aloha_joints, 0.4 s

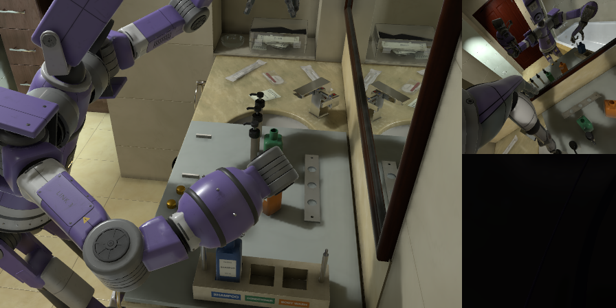R joints 103 40 -65 86 115 -102 -82, 463 -144 211, 0 -1 -100, -68 73 0, 56, tips 15 11 125, 24 82 126, 7 83 126, -10 41 66. L joints 124 56 -38 92 73 -115 24, 493 343 486, 0 0 -100, -100 0 0, 96, tips 15 12 123, 21 -106 124, 4 -106 125, -13 -107 122. Torso joints 413. Base. Camera 570 -843 921, -12 79 -60, 99 15 0
[2.156, 0.982, -0.666, 1.608, 1.270, -2.001, 0.425, 1.00, 0.015, 0.012, 0.123, 0.021, -0.106, 0.124, 0.004, -0.106, 0.125, -0.013, -0.107, 0.122, 1.790, 0.704, -1.133, 1.508, 2.010, -1.788, -1.432, 0.58, 0.015, 0.011, 0.125, 0.024, 0.082, 0.126, 0.007, 0.083, 0.126, -0.010, 0.041, 0.066, 0.413, 0.000, 0.000, 0.000]

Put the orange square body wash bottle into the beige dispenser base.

[2.156, 0.982, -0.665, 1.607, 1.270, -2.000, 0.425, 1.00, 0.015, 0.012, 0.123, 0.021, -0.106, 0.124, 0.004, -0.106, 0.125, -0.013, -0.107, 0.122, 1.791, 0.693, -1.123, 1.566, 1.973, -1.601, -1.141, 0.58, 0.015, 0.011, 0.125, 0.024, 0.082, 0.126, 0.006, 0.083, 0.126, -0.010, 0.041, 0.066, 0.413, 0.000, 0.000, 0.000]
